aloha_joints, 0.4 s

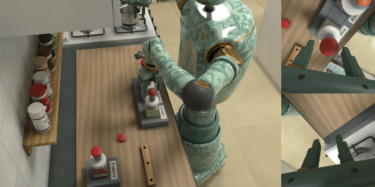R joints 133 84 -104 137 -117 128 -57, 301 -339 242, 1 0 -100, 91 -41 1, 32. L joints 122 52 -104 135 137 -101 43, 332 190 206, 0 0 -100, -94 -35 0, 56. Torso joints 350. Base. Camera 517 1011 1037, -11 -69 -71, -99 16 0
[2.138, 0.899, -1.816, 2.357, 2.395, -1.761, 0.743, 0.51, 2.322, 1.465, -1.822, 2.383, -2.045, 2.230, -0.998, 0.29, 0.350, 0.000, 0.000, 0.000]

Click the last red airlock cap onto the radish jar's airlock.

[2.125, 0.940, -1.811, 2.137, 2.446, -1.868, 0.547, 0.51, 2.322, 1.465, -1.822, 2.383, -2.046, 2.230, -0.998, 0.29, 0.350, 0.000, 0.000, 0.000]
